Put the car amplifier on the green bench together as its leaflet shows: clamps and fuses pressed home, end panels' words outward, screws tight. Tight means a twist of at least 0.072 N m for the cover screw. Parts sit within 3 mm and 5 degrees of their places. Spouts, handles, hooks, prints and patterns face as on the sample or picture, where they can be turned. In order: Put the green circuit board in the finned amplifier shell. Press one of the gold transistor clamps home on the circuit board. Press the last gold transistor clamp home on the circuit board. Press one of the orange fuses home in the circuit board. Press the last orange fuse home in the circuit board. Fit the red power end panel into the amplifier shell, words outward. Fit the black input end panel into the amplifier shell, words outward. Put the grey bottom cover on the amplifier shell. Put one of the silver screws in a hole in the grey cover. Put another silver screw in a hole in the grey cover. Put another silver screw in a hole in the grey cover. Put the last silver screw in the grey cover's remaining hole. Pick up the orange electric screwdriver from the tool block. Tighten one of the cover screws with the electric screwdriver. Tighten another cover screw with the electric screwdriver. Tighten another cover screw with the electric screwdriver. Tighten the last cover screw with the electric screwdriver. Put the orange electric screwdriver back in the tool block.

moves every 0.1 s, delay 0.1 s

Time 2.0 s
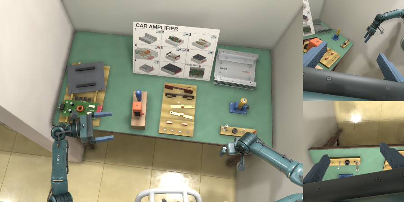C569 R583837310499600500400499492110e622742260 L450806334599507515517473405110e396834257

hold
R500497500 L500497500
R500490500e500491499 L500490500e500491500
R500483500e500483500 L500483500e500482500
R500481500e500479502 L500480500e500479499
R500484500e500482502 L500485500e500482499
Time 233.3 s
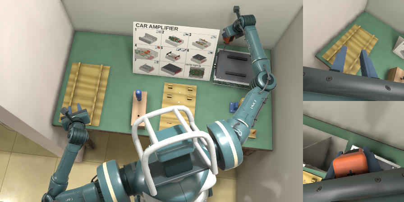C569 R587835466483593534590500544042e606785372 L404816359471557577594500535030e393822257

hold
hold
hold
R500508501
hold
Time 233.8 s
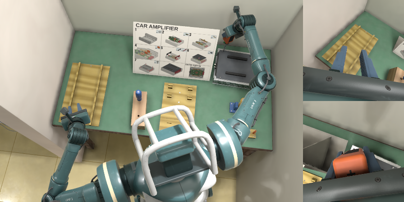C569 R587835466483593534590500544042e605786373 L404816359471557577594500535030e393822257

hold
hold
hold
hold
hold
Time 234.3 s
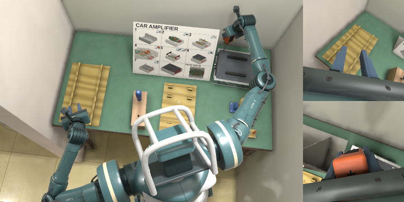C569 R587835466483593534590501544042e605786373 L404816359471557577594500535030e393822257

hold
R500508500
hold
hold
R500508501
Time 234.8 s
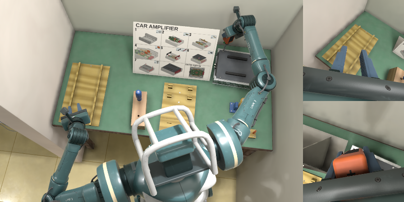C569 R587835466483593534590500544042e606786373 L404816359471557577594500535030e393822257

hold
hold
hold
hold
hold
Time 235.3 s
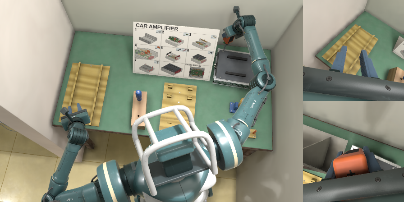C569 R587835466483593534590500544042e605786373 L404816359471557577594500535030e393822257

hold
hold
hold
hold
hold
